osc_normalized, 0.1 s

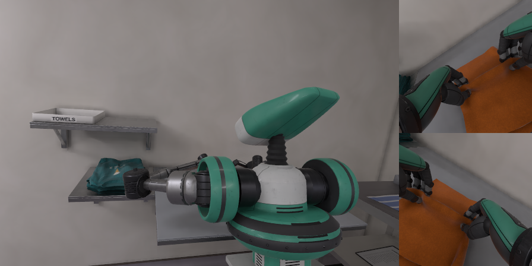R 517 -62 860, 8 20 -98, 100 -2 8, 3, tips 15 41 122, 19 60 125, 4 59 125, -12 53 121, -28 56 109. L 525 74 862, 7 -21 -98, -99 13 -10, 3, tips 18 -42 122, 22 -61 125, 4 -60 125, -12 -56 120, -27 -57 109. Base. Camera -509 410 1354, 95 -24 -19, -22 -97 9

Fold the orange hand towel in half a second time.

[-0.002, 0.002, 0.042, 0.004, 0.015, 0.001, 1.00, 0.000, 0.000, 0.000, 0.000, 0.000, 0.000, 0.000, 0.000, 0.000, 0.000, 0.000, 0.000, 0.000, 0.000, 0.000, -0.001, 0.004, 0.043, -0.003, 0.006, 0.001, 1.00, 0.000, 0.000, 0.000, 0.000, 0.000, 0.000, 0.000, 0.000, 0.000, 0.000, 0.010, -0.001, 0.000, 0.000, 0.000, 0.000, 0.000, 0.000]
